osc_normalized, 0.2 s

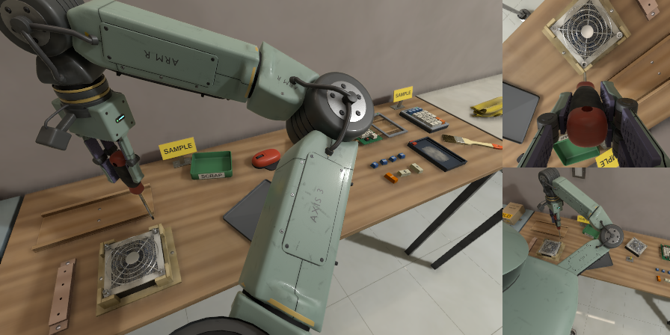R 602 86 234, 0 1 -100, 60 80 1, 31. Base. Head -20 44. Camera 233 -28 539, 68 -25 -70, -34 -94 0

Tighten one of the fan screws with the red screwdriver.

[-0.020, -0.005, 0.010, -0.003, -0.014, 0.618, 0.64, 0.000, 0.000, 0.000, 0.000, 0.000]
